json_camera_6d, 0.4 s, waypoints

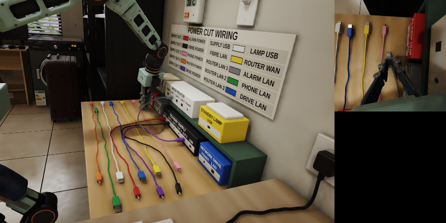R -106 -36 1057, -24 76 61, 77 -23 59, 15. Camera 1129, 8 -93 -36
{"arm": {"position": [-0.106, -0.036, 1.057], "rotation": [-0.592, -0.609, 0.527, 0.770, -0.235, 0.594], "gripper": 0.015}}

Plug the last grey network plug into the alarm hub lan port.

{"arm": {"position": [-0.113, -0.107, 1.023], "rotation": [-0.238, -0.659, 0.714, 0.964, -0.071, 0.256], "gripper": 0.000}}
